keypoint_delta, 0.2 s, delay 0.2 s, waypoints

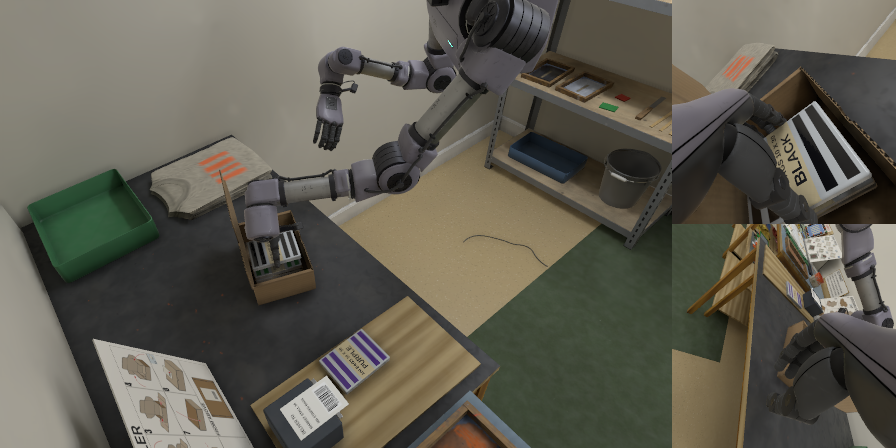R -71 806 1160, -31 94 -16, 22 -9 -97, 26, tips 15 26 124, 22 67 125, 5 67 125, -13 67 122, -32 68 109. L -222 907 833, 0 100 1, 30 1 -95, 96, tips 14 12 123, 25 -100 126, 5 -99 125, -15 -99 122, -38 -92 108. Base. Camera 978, -4 70 71, 100 6 0

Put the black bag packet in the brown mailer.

R502501500496498500496498500t500500500i500500501m500500500r500500500l500500500 L501522500495499512503499487t501485504i500507502m500505501r500503500l500498500 B500500500
